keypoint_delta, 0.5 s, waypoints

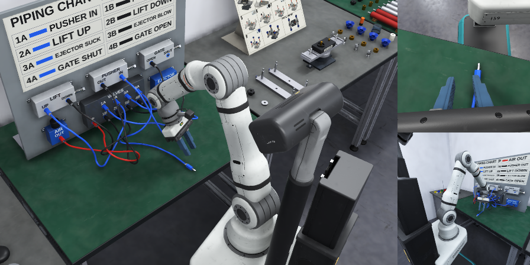R 17 1157 1120, 46 86 -24, -48 1 -88, 28. Base. Camera 1222, 3 69 72, 100 -4 0

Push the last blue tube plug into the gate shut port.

R504506496498501496494500498 B500500500
